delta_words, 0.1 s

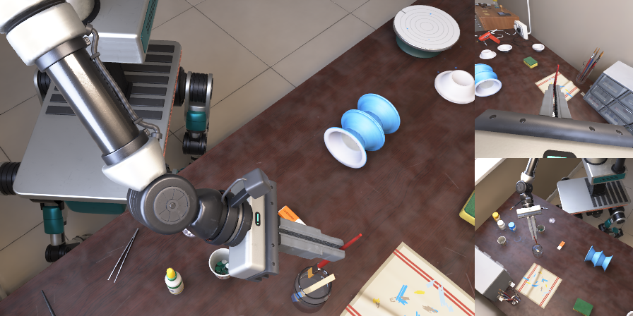R 143 615 229, 84 54 -2, -2 0 -100, 5. Camera 848, 1 85 53, 100 -1 0

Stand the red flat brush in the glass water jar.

R down 4 away 1 tipaway 0 close 5
